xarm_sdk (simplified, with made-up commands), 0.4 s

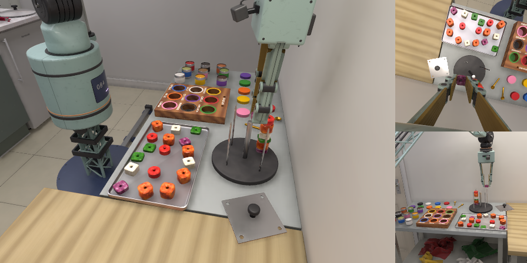R 821 -470 1068, -2 0 -100, -11 99 0, 29. Camera 768 -981 1365, -14 79 -59, 98 18 1
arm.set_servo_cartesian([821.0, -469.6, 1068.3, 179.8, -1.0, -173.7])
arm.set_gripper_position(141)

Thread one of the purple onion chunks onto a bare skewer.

arm.set_servo_cartesian([848.4, -469.1, 1057.7, 180.2, 0.0, -184.0])
arm.set_gripper_position(125)
